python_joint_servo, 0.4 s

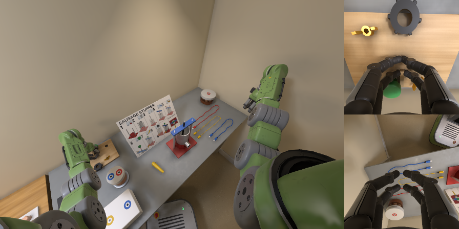R joints 42 57 28 19 132 132 -19, 540 -612 280, 0 0 -100, -32 95 0, 6, tips 18 -11 146, 18 11 147, -18 11 146, -18 -11 146. L joints 31 21 24 45 144 110 52, 523 461 28, 0 0 -100, -48 88 0, 0, tips 19 5 145, 18 -6 145, -18 -9 146, -18 12 146. Torso joints 835. Base. Camera 112 -15 819, 65 -12 -75, -18 -98 0
right.servo_j([0.739, 0.995, 0.496, 0.333, 2.310, 2.297, -0.332])
right.gripper.move(0.006)
right.move_thumb(0.018, -0.011, 0.146)
right.move_index(0.018, 0.011, 0.147)
right.move_middle(-0.018, 0.011, 0.146)
right.move_ring(-0.018, -0.011, 0.146)
left.servo_j([0.541, 0.371, 0.425, 0.790, 2.521, 1.925, 0.906])
left.gripper.move(0.000)
left.move_thumb(0.019, 0.005, 0.145)
left.move_index(0.018, -0.006, 0.145)
left.move_middle(-0.018, -0.009, 0.146)
left.move_ring(-0.018, 0.012, 0.146)
torso.move(0.835)
base.move(0.000, 0.000, 0.000)

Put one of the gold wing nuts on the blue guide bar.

right.servo_j([0.738, 0.996, 0.494, 0.333, 2.310, 2.296, -0.331])
right.move_middle(-0.018, 0.011, 0.147)
left.servo_j([0.541, 0.283, 0.478, 0.855, 2.497, 1.973, 0.882])
left.gripper.move(0.001)
left.move_thumb(0.019, 0.006, 0.145)
left.move_index(0.018, -0.007, 0.145)
left.move_middle(-0.018, -0.005, 0.145)
left.move_ring(-0.018, 0.008, 0.145)
